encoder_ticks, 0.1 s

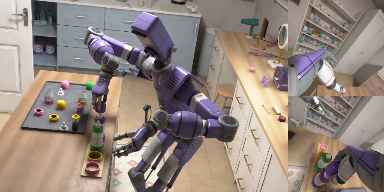R joints 138 40 -99 132 74 -63 64, 405 -9 215, 0 0 -100, 81 59 0, 46, tips 16 15 124, 24 76 125, 6 77 125, -10 43 56. L joints -27 80 53 132 24 -52 143, 512 380 258, 81 -41 -42, -44 -90 0, 80, tips 15 1 124, 24 -94 125, 6 -94 125, -10 -41 66. Torso joints 438. Base. Camera 1128 1507 1155, -48 -75 -46, -86 49 10
3621,2499,919,3552,2890,1332,2775,46,16,15,124,24,76,125,6,77,125,-10,43,56,1736,2953,2649,3552,2323,1458,3670,80,15,1,124,24,-94,125,6,-94,125,-10,-41,66,438,0,0,2048

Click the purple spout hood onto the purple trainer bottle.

3595,2499,903,3564,2846,1337,2794,30,18,51,114,22,58,121,5,59,119,-10,42,57,1736,2953,2649,3552,2323,1458,3670,80,15,1,124,24,-95,126,6,-94,125,-10,-40,66,438,0,0,2048
